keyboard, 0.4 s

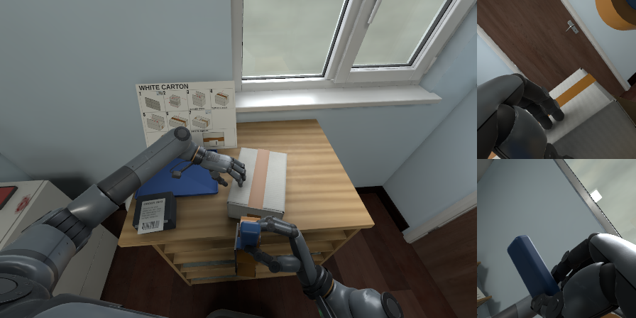R 30 409 152, -98 0 20, 16 -58 80, 12, tips 31 31 123, 25 65 125, 6 55 121, -14 59 119. L -21 574 408, 42 90 -8, -89 43 18, 45, tips 16 -16 124, 26 -77 125, 6 -78 125, -15 -78 121. Base. Camera 681, 0 74 67, 100 0 0

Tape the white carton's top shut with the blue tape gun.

R> a1 f20 s4 i7 l1 x12 thumb -3 0 0 index 0 -1 -1 middle 0 2 1 ring 1 -2 0 L> x3
